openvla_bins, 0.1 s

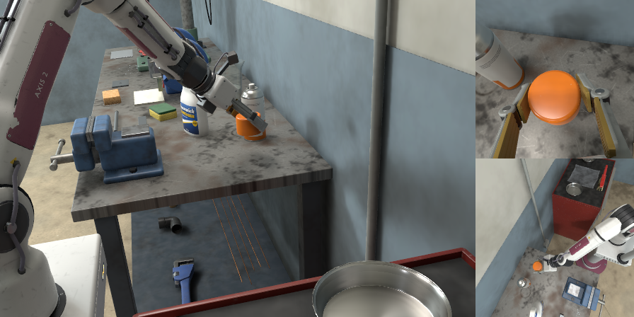R 35 -96 1232, 62 44 65, 59 28 -76, 63. Camera 521, -8 -91 -41

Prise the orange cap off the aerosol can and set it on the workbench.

129 138 132 128 128 128 104
